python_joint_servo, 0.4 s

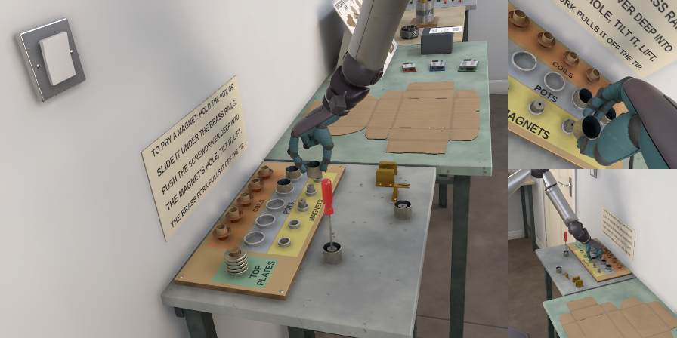R joints -5 64 -31 92 -67 -33 70, 624 -113 66, 0 0 -100, 100 9 0, 26, tips 15 26 124, 24 66 125, 7 68 125, -10 42 56, -22 42 51. Torso joints 788. Base. Camera 242 772 554, 46 -77 -44, -88 -44 -15
arm.servo_j([-0.094, 1.109, -0.541, 1.605, -1.178, -0.581, 1.220])
arm.gripper.move(0.026)
arm.move_thumb(0.015, 0.026, 0.124)
arm.move_index(0.024, 0.066, 0.125)
arm.move_middle(0.007, 0.068, 0.125)
arm.move_ring(-0.010, 0.042, 0.056)
arm.move_little(-0.022, 0.042, 0.051)
torso.move(0.788)
base.move(0.000, 0.000, 0.000)

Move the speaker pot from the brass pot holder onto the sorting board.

arm.servo_j([-0.191, 1.167, -0.482, 1.427, -1.303, -0.424, 1.477])
arm.gripper.move(0.011)
arm.move_thumb(0.016, 0.035, 0.122)
arm.move_index(0.023, 0.061, 0.124)
arm.move_middle(0.006, 0.064, 0.124)
arm.move_ring(-0.011, 0.042, 0.056)
arm.move_little(-0.021, 0.042, 0.052)
